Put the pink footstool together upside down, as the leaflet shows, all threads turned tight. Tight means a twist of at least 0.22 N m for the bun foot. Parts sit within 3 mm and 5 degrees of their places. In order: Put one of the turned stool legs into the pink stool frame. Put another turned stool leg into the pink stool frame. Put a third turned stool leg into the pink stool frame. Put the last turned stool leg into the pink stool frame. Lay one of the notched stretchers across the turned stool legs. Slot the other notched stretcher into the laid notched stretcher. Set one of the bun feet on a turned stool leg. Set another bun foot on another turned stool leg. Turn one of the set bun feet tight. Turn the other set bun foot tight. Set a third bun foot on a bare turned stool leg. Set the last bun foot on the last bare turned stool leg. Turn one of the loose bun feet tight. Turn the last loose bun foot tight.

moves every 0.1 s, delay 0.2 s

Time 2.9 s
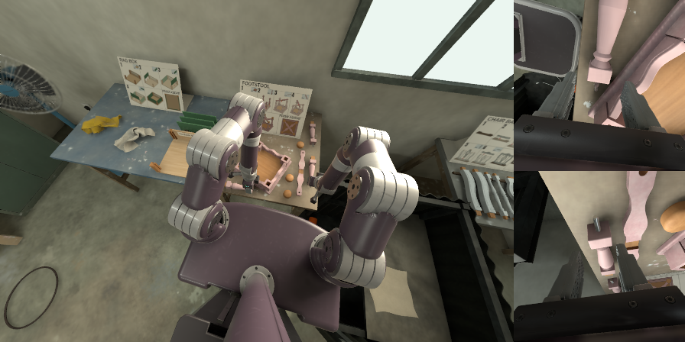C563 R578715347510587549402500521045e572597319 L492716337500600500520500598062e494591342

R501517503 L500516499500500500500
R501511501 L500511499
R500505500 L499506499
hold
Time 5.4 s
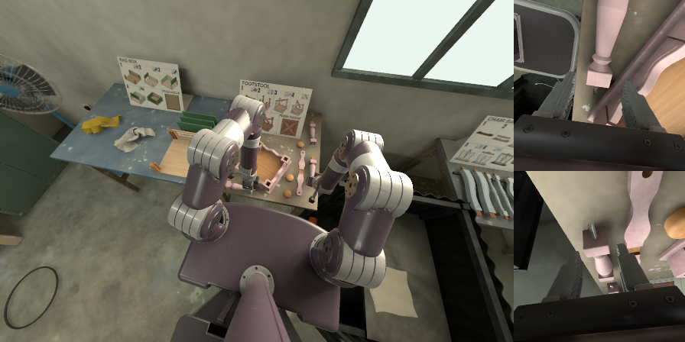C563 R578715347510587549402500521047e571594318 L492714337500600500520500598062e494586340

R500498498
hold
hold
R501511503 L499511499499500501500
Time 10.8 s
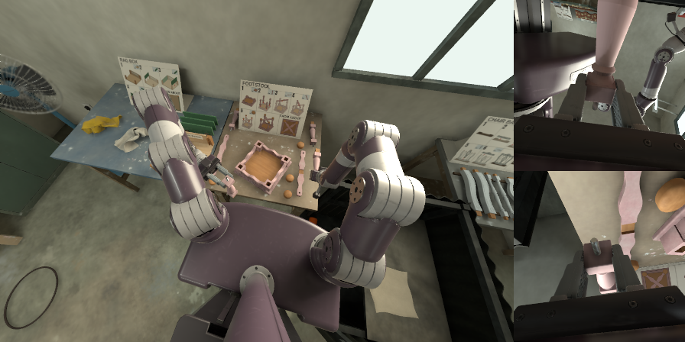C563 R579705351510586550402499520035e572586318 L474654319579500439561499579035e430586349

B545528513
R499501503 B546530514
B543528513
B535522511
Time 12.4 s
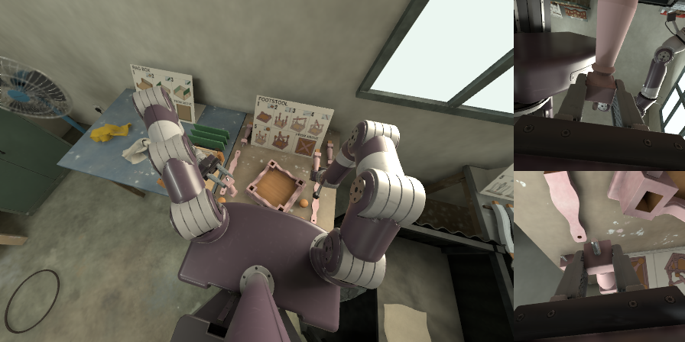C563 R579705350510587549402499521035e572586316 L474654318579499439561500579035e430586347

R484479490495515517500 L514500527499500499500
R479476486493518521500 L518509534
R475474484492519523500 L519515537499499499500
R473474483492519523500 L519519536
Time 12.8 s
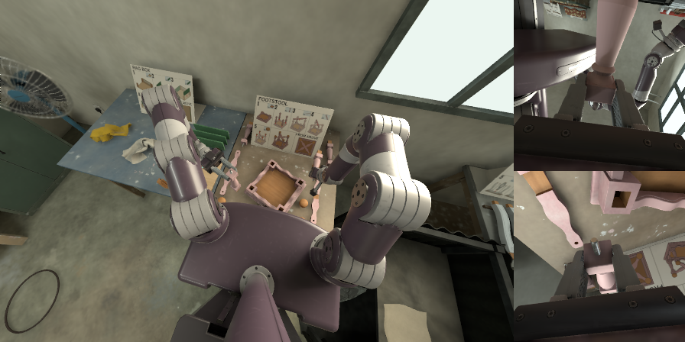C563 R573697346499591541411481541035e571575313 L480655329579498438562500579035e438589351

R471474482492520523500 L518522534
R470475481491520524500 L516524531499498500500
R469475481492520524500 L512523522
R470476482492520524500 L508520512
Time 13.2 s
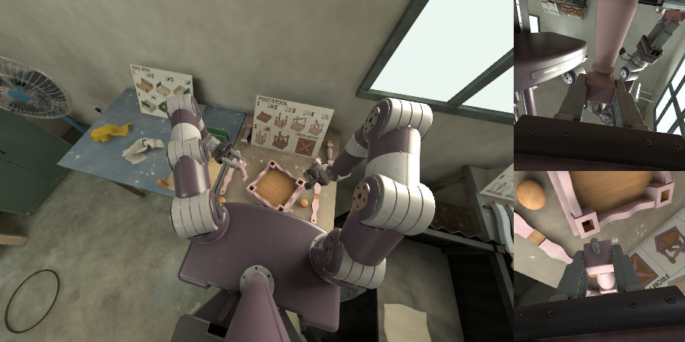C563 R561686339480592533437462568035e571564311 L487664344579497439561500579035e445602355

R469476482492520524500 L504511504500499500500
R469477481492520524500 L502503500
R470478482492520524500
R471480484492520523500
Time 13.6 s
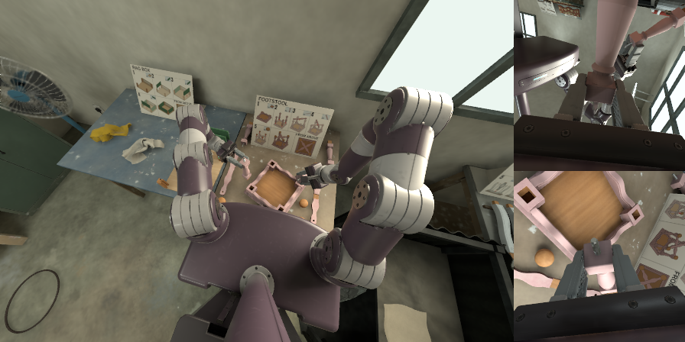C563 R548676332459586531475456586035e571558309 L489670348580497440560500580035e447609356

R472482485492520523500 L500499499
R473483485492520524500
R475486485492520524500
R477491487492520523500
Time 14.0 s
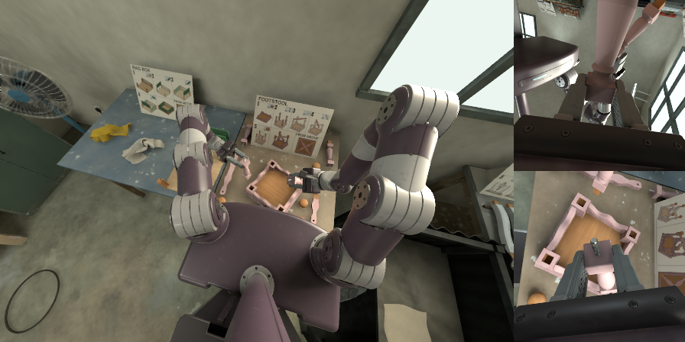C563 R536669326443573536515466593035e571557309 L489670348580497440560501580035e447609356

R480497489492520523500
R483502490493520522500
R489507493494517519500
R495511496495513514500
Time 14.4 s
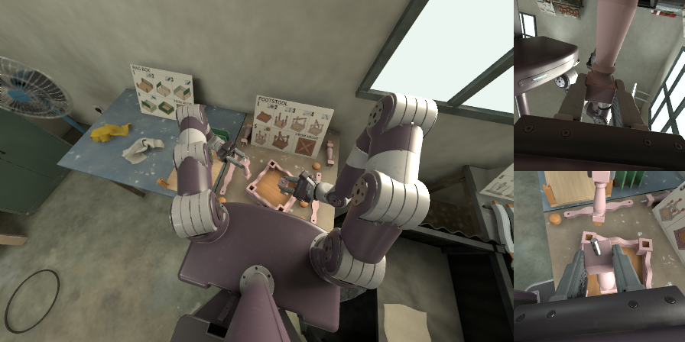C563 R527667322433557547550487586035e573569315 L489670348580497440560501580035e447609356

R498508498497507508500
hold
R500499497500501500500
Re496491483
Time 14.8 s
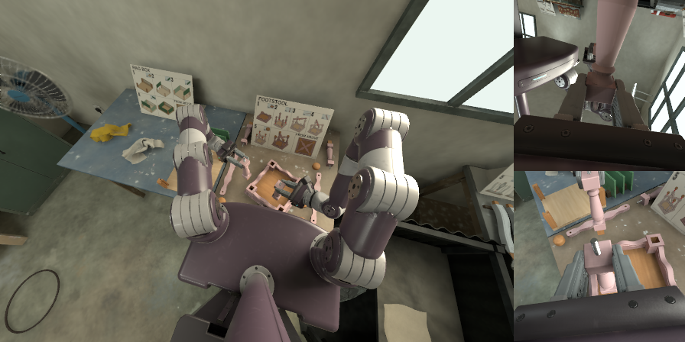C563 R525671321432551553560499580035e574580319 L489670348580497440560501580035e447609356

hold
Re497491483
Re497491483
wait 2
R503499493500500501500
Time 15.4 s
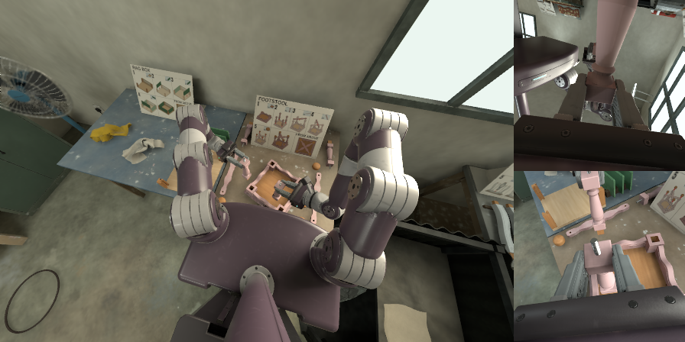C563 R525671321432551553561499579035e574580319 L489670348580497440560501580035e447609356

R506500486
R507500485
R504500491
R502499496
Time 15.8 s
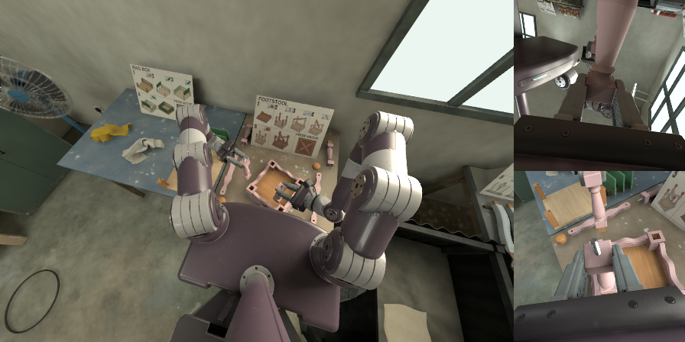C563 R527671317432550553561499579035e580583318 L489670348580497440560501580035e447609356

R500499499
hold
hold
R501496504500501493500e477476493 L493489498500498500500
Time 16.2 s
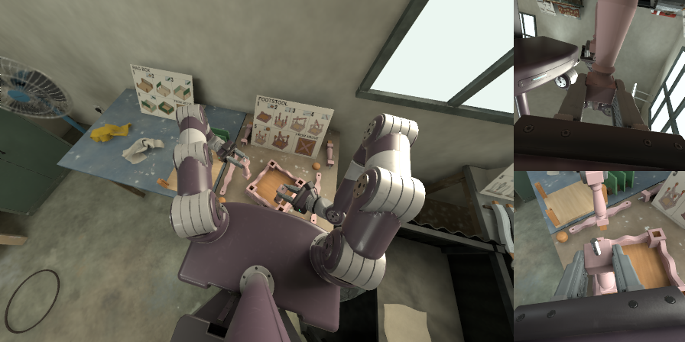C563 R527671316432550553561499579035e581583317 L489670348580497440560501580035e447609356

R501492512500502485500e453456488 L484479497500496500500
R498491522503505479500e433450482 L471475495500492499500
R496492533506508476500 L462476494500489499500
R495492542509514479500 L457478494500487500500
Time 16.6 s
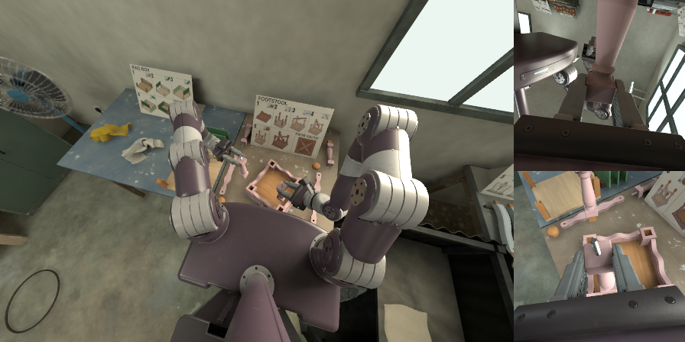C563 R527669322444561556562487577035e563569313 L482663347584497445555500584035e439601354

R496491546512519484500 L457480494500488500500
R498493546514523491500e445501483 L464485495500491500500e478493489
R498494544514525496500 L473489495500495500500
R498495540512527501500 L486493496
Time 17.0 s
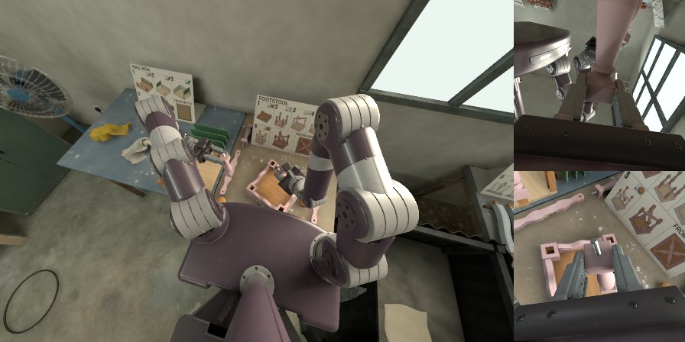C563 R526666341476561575573461556035e538562307 L465654346592497461539501592035e425593346

R498496536511528505500
R498498532510528508500 L500499499
R498500529508529510500
R499501526507529512500
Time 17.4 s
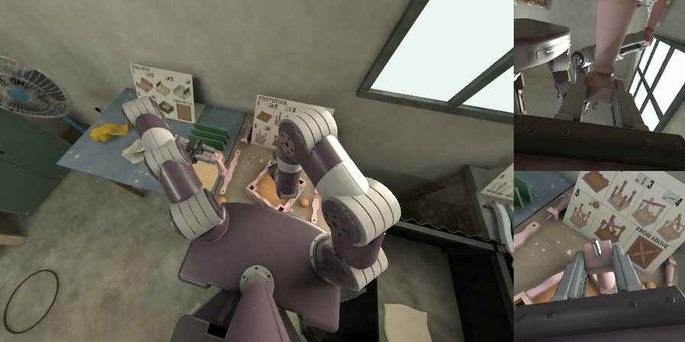C563 R525665358505548587590460517035e523568305 L461653345593497462538501593035e421592344

R499502523506528513500
R499503520505527514500
R499504517505527514500
R500506513504526514500
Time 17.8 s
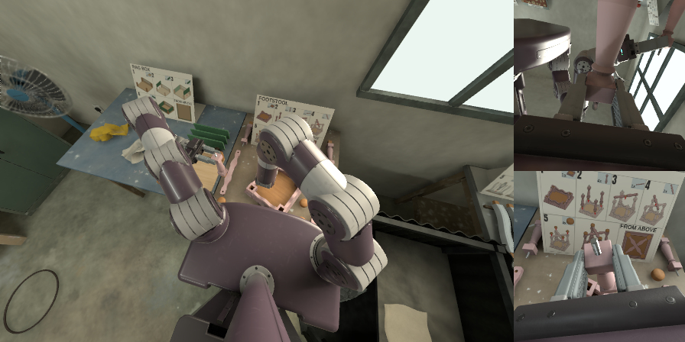C563 R524666369533545583594477475035e515573306 L461653345593497462538501593035e421592343

R500507508503524514500
R501506504503519512500
R501506501502514509500
R501503499501508505500
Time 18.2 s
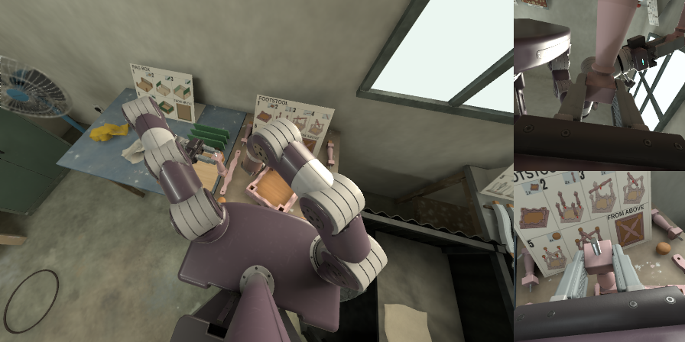C563 R524669373550549571583497444035e512577308 L461653345593497462538501593035e422592343

hold
hold
hold
R501500500
R501502500
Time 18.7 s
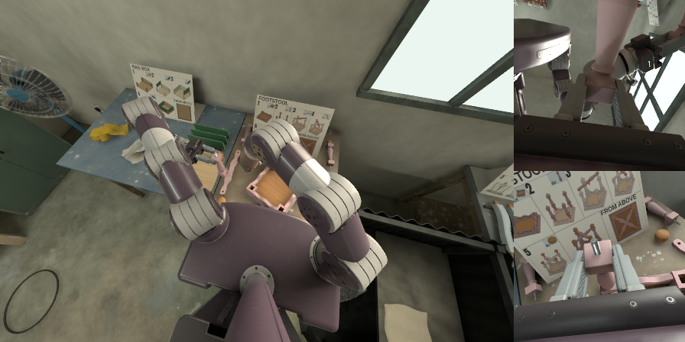C563 R524670373553551568578501438035e512578309 L461653345593497462538501593035e421592343

R501503500501499500500
R501504499
R501504498
R501505498
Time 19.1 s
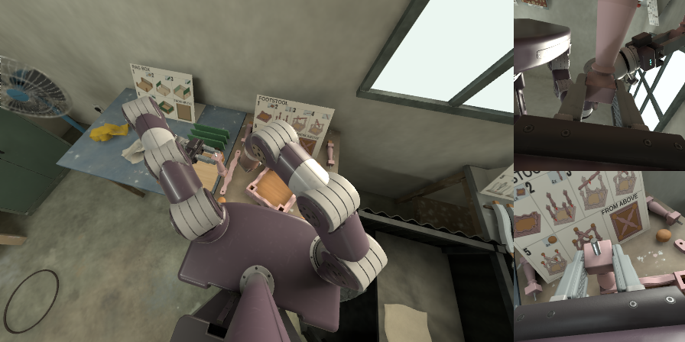C563 R524672374553550568579501439035e512580309 L461653345593497462538501593035e421592343

R500505499
R501505499
R501504499
R501504499
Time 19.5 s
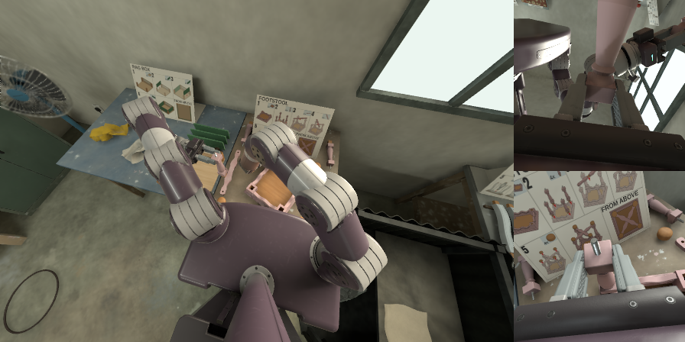C563 R524674374553551568579501439035e511582310 L461653345593497462538501593035e421592343

R501505499
R501505498
R501504499
R500504499
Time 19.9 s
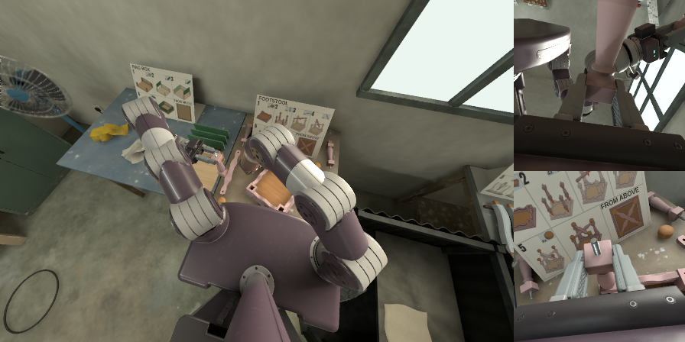C563 R524677374553551568579501439035e511584310 L461653345593497462538501593035e422592343

R501505499
R501505499
R501504499
R501504498
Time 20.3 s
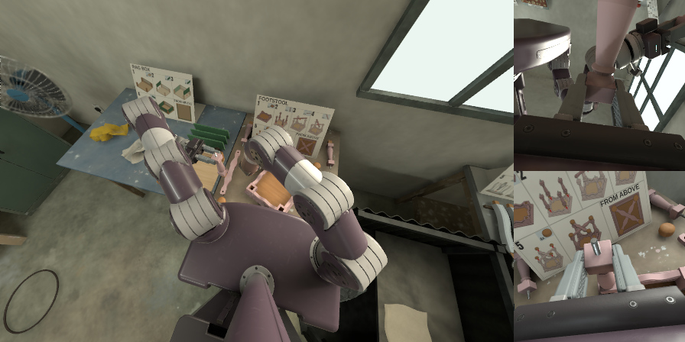C563 R524679374553551568579501439035e511587311 L461653345593497462538501593035e422592343

R501505498
R501499499500500500500
hold
hold
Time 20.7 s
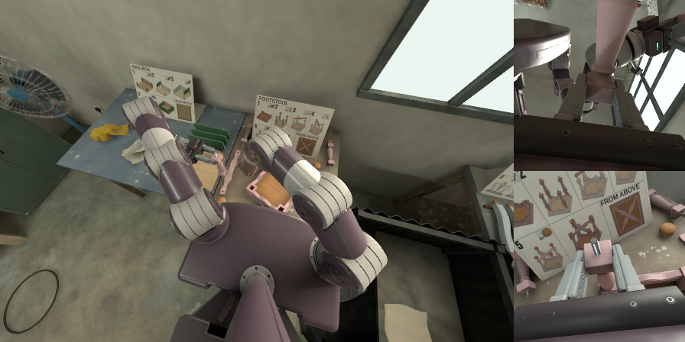C563 R524680374553550569579501439035e510588311 L461653345593497462538500593035e422592344

hold
hold
hold
R501499499500500500525
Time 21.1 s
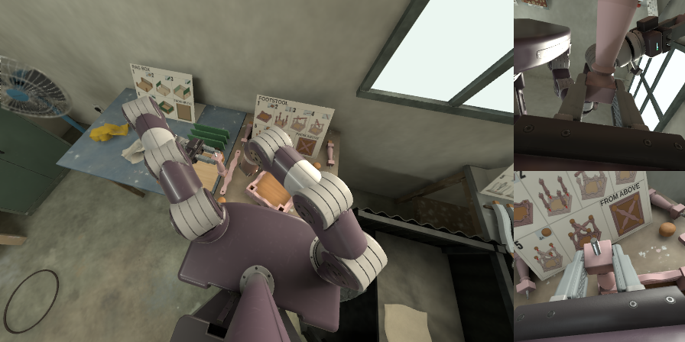C563 R524680374553550569579501439035e510587311 L461653345593497462538501593035e421592343

hold
hold
hold
hold
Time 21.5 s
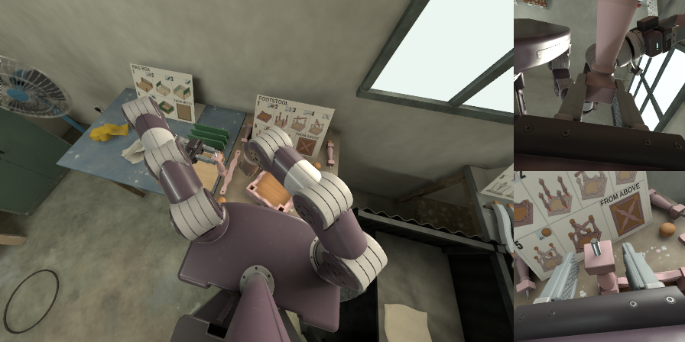C563 R524680374553550569579501439060e510587311 L461653345593497462538501593035e421592343

R500491497
R498479494500499500500
R498466492498494498500
R499458491496489495493
R504454491493481490500 L510496493500501500500
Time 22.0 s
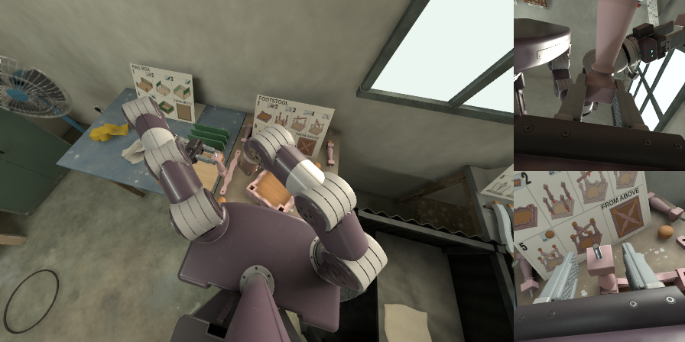C563 R524672372551550570581499442060e511579308 L461653345593497462538501593035e422592343

R510454491490474484500 L522492487500503500500
R521462492488470478500 L535494481500504500500
R530475494486469475500 L545499476500505500500
R538489497486469472500 L549503474500505500500
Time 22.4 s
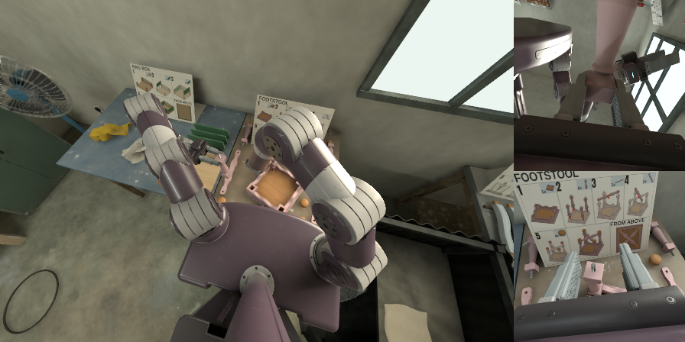C563 R527654369535551578593474475053e522560301 L470651341591497459541500591035e426588345

R544501499486470470500 L549506473500505500500
R546511500487472470500 L548508473500505500500
R546518500488475471500 L548508473500505500500
R546523501488477473500 L549509473501504501500
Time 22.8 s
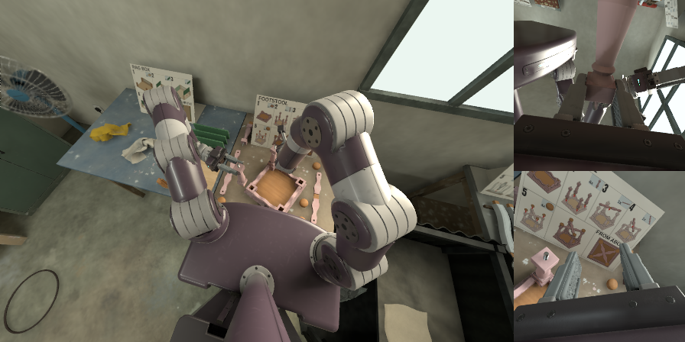C563 R545653369523556580573436523053e537555303 L490654329588496452548500588035e440588351

R545525501488478474500 L549510473501504501500
R544527502488479475500 L548512473500504500500
R543529502488479477500 L548513473500504500500
R542531503489479478500 L547515473500504500500
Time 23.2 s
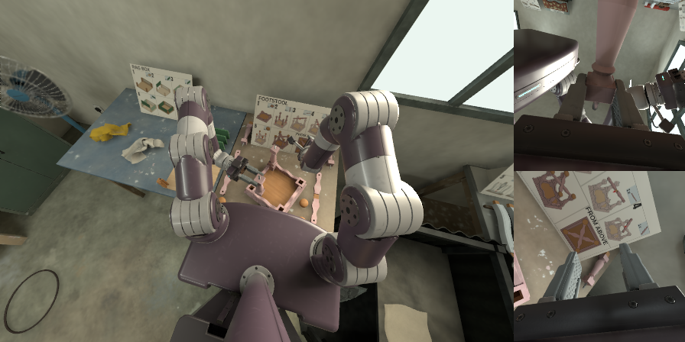C563 R564664370519562576531422555053e552561311 L510659318584496447553500585035e460592355

R541532503489479478500 L546516474500505501500
R540532503488478478500 L539518478500505501500
R539533503488477479500 L528518483500504500500
R537534503488476479500 L516512490500502500500
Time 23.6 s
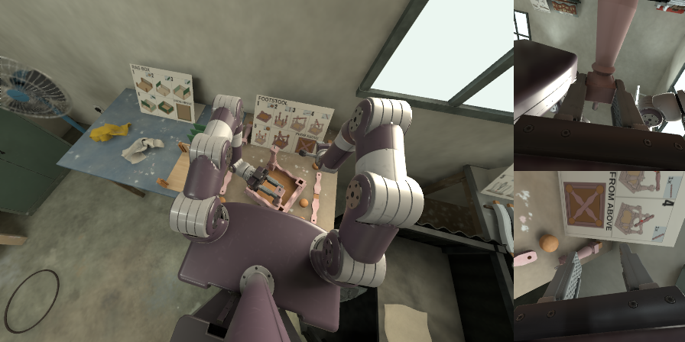C563 R581679372517569571485431571053e568571316 L528666308580497440560501580035e484600353

R536534504487474479500
R535535505487472479500 L500500498
R535536505487470479500
R532536504487467478500
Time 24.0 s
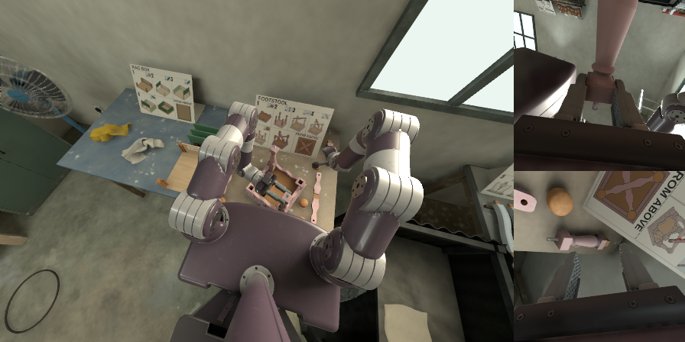C563 R597694373513577563440456566053e582583318 L532669305579497439561501579035e489603352

R528533504486465478500
R520526504488467481500
R512517503491473485500
R505508501495483490500
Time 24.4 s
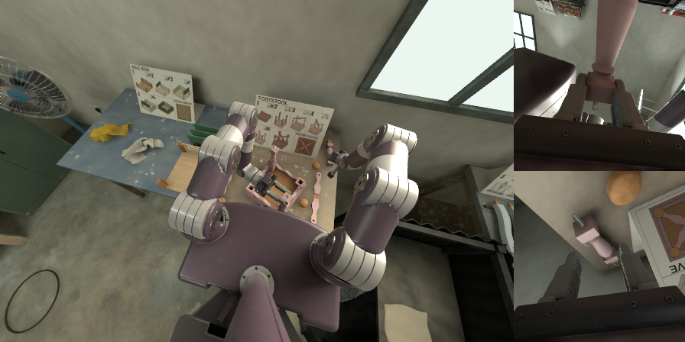C563 R610709375509585553406490532053e590596319 L532669305579497439561501579035e489603351

hold
hold
hold
R499499500500500500500
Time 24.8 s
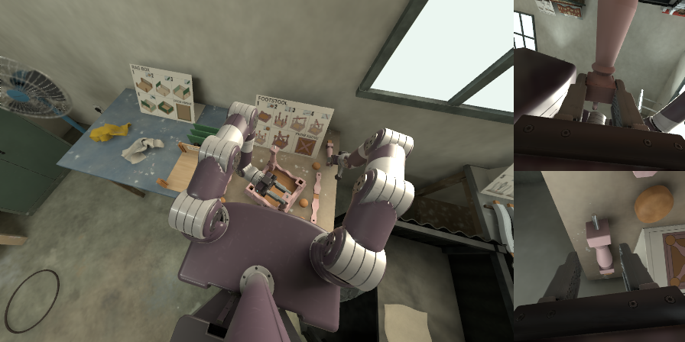C563 R611711375508586550401500517053e591599319 L532669305579497439561501579035e489603351

L499500500
L498500500
hold
L498499499
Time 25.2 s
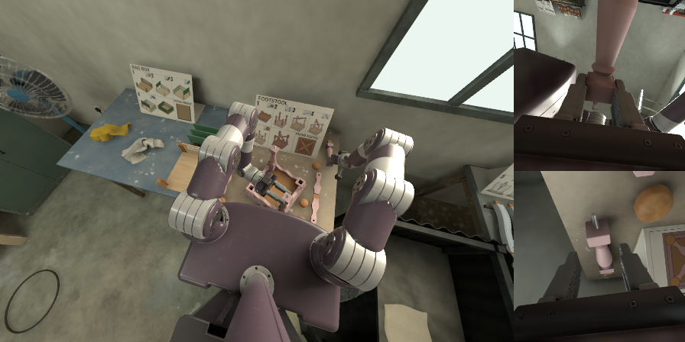C563 R611711375508586550401500517053e591599320 L532669305579497439561501579035e489604352

hold
hold
hold
L499502498501501501500
L499504497502501502500
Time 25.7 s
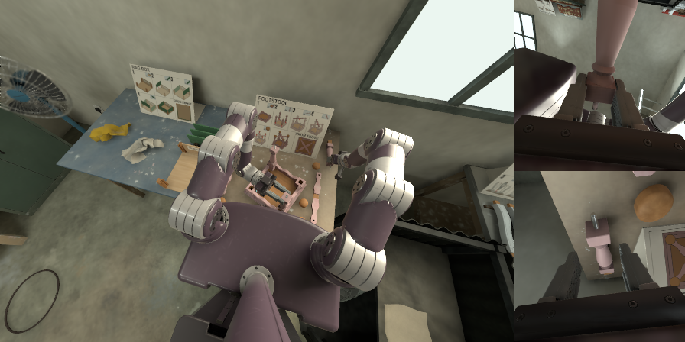C563 R611711375508586550401500517053e591599320 L532669306579497439561501579035e489603352

L499505498
L499505498
L499505499
L499505499
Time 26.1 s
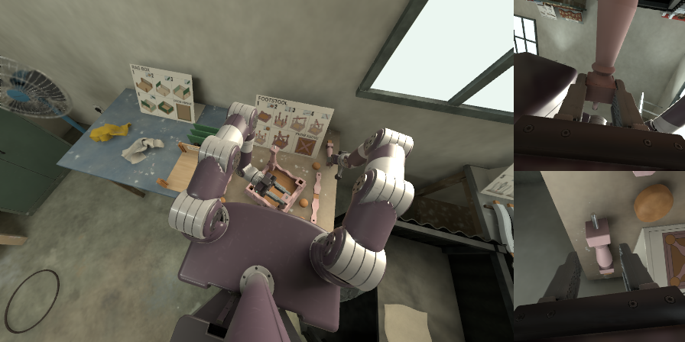C563 R611711375508586550401499517053e591599320 L532672305578499438562501578035e489604352

L500505499
L500505499
L500505500
L500505500
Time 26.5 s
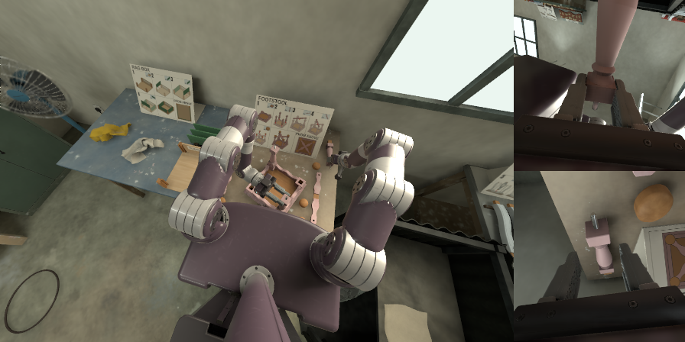C563 R611711375508586550401500517053e591599320 L532674305578499438562501578035e489607352

L500505499
L499505499
L499505499
L500505499
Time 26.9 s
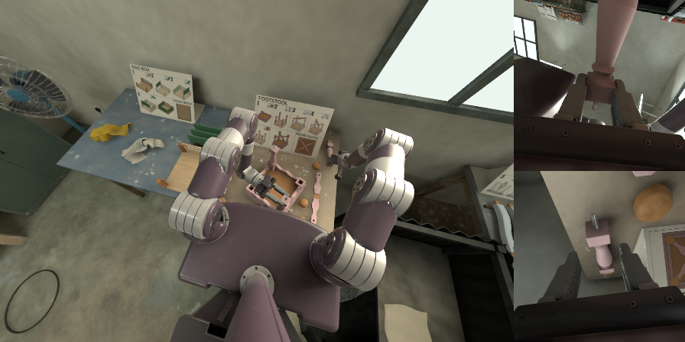C563 R611711375508586550401500517053e591599320 L532677305578499438562501578035e489609352

L500505499
L500505499
L500505499
L499499499
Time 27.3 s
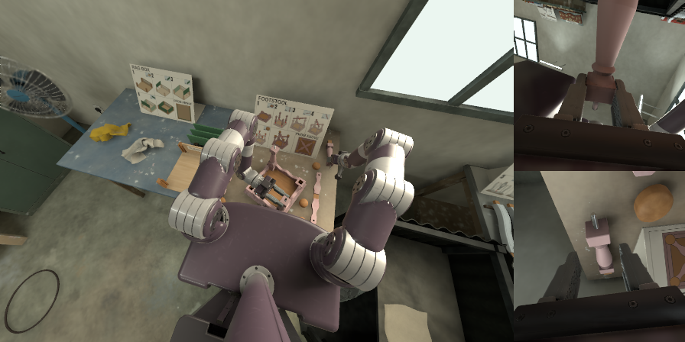C563 R611711375508586550401500517053e591599320 L532679305578499438562501578035e489612352

hold
hold
hold
hold
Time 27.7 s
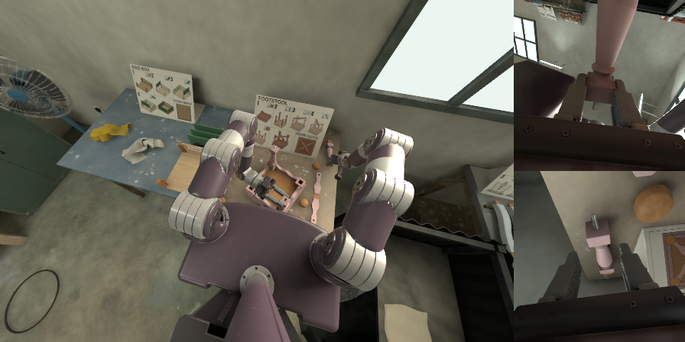C563 R611711375508586550401499517053e591599320 L532679305578499438562501578035e489612352

hold
R499511501 L500499500
R499522503 L500499500501500501500
R499525504
R500521504
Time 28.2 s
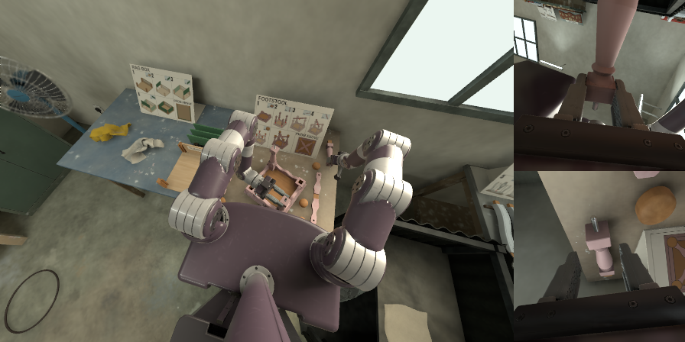C563 R611716376508586550401499517053e591604320 L532679305578499438562501578035e489612352

R499516504
R499511503
R499505501
hold
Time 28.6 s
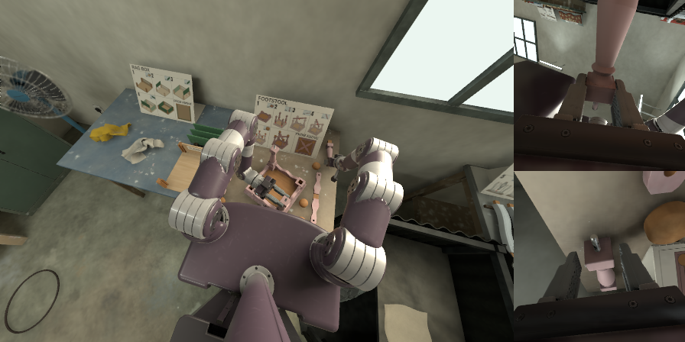C563 R611724378508586550401499517053e591612321 L532679305578500438562501578035e489611352

R499499499
R499499499500500499460
R499499499500500499460
R499499500500500500460
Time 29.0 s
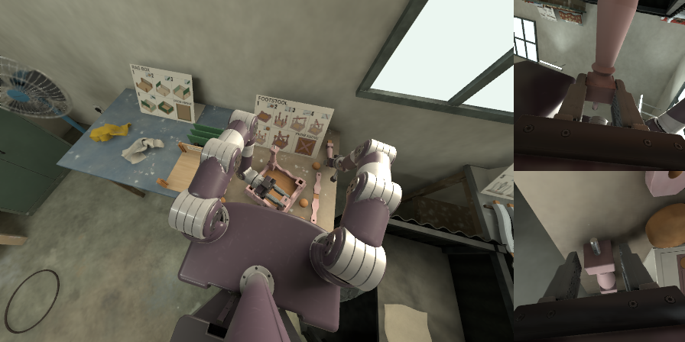C563 R611724378509586550401500517052e591613321 L532679305578499438562501578035e489611352

R499499500500500500490
R499499499500500500490
R499499498500500500490
hold
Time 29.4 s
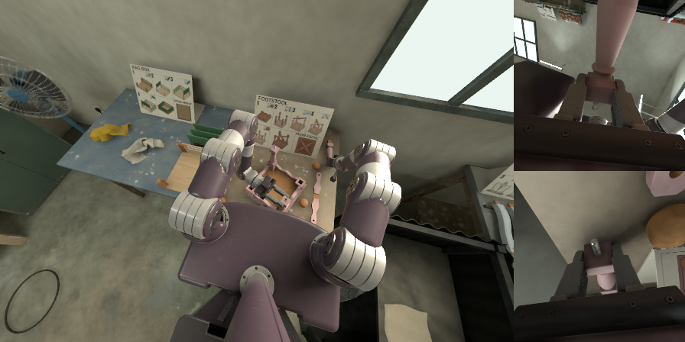C563 R611725378509586550401500517035e591613321 L532679305578499438562501578035e489611352

hold
hold
hold
hold
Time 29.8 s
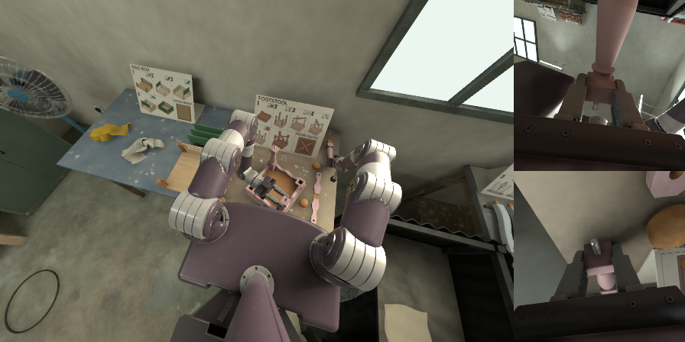C563 R612725378509586550401500517035e591613321 L532679305578499438562501578035e489611352

hold
hold
R498498500
hold
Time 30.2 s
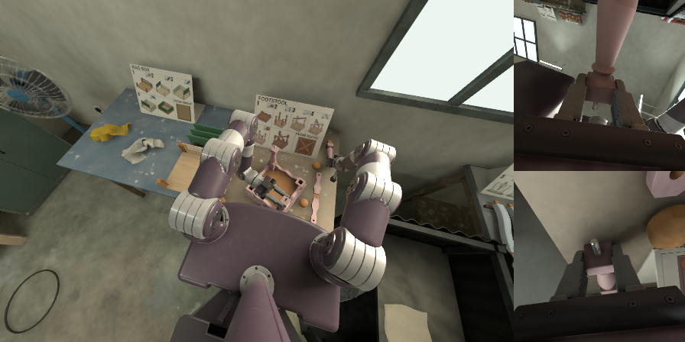C563 R612725378509586550401500517035e591613321 L532679305578499438562501578035e489611352

hold
hold
L499500500501500500525
hold
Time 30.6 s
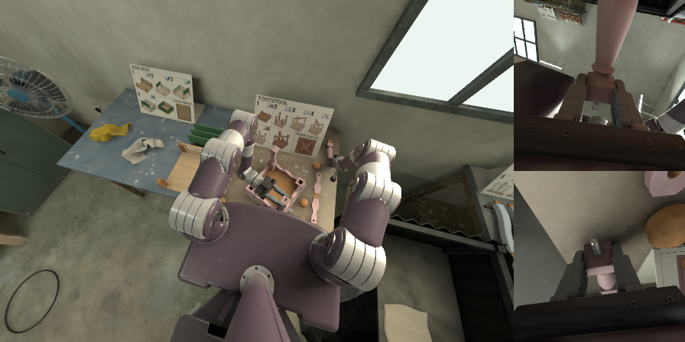C563 R611724378509587549401500517035e591612321 L532679305578499438562501578035e489611352

hold
hold
R503495497500501500500 L497493500500499500500
R512488494501502499500 L493483504500496500500
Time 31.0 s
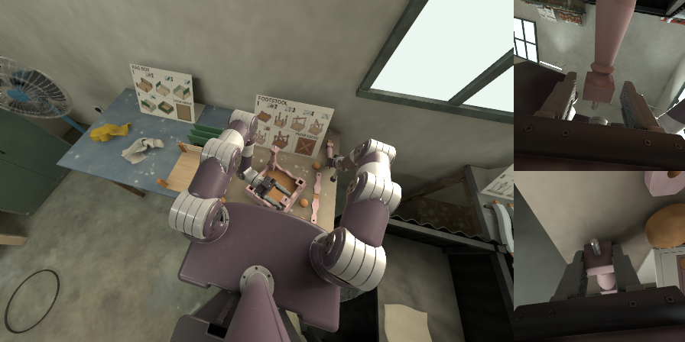C563 R611724378509586550401500517035e591612321 L532679305578500438562501578060e489611351

R519477489502498495500 L489473508500493500500
R522466484504490490500 L486465511500490499500
R517459481504485484500 L483460515500488499500
R509458478502483479500 L480456519499487499500
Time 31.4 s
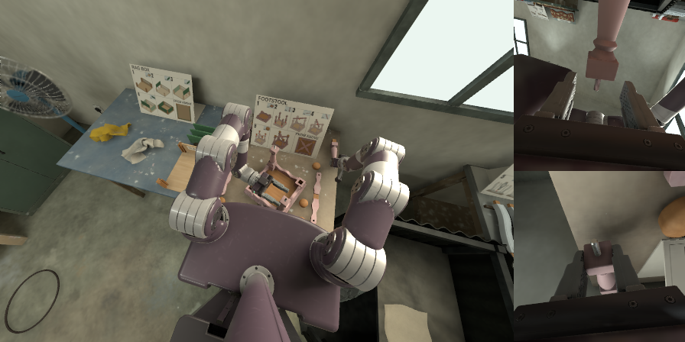C563 R618716374512584552401507512035e594604317 L528669308584500446554500584060e481602353

R502461477500482475500 L478456523499486499486
R496464479497482474500 L477457526500485499500
R491467480494483474500 L476461531502484500500
R487469480492483475500 L475465535504483501500
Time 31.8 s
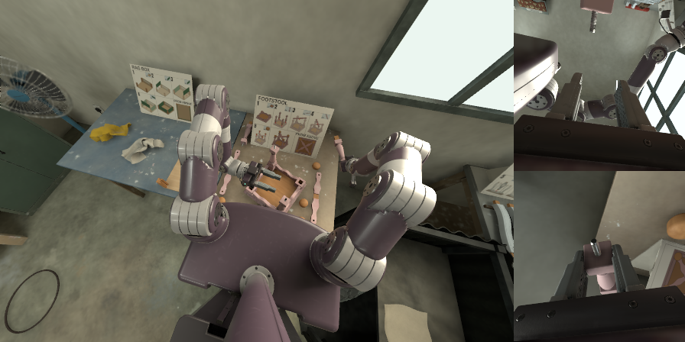C563 R620699365525578558409539487035e592589310 L520651319594500465535501594046e464584352

R485470480491483475500 L474473540510483503500
R483471481489484476500 L474481545517483506500
R480473482488483476500 L474492548522485509500
R478475482487482477500 L475502550525487513500
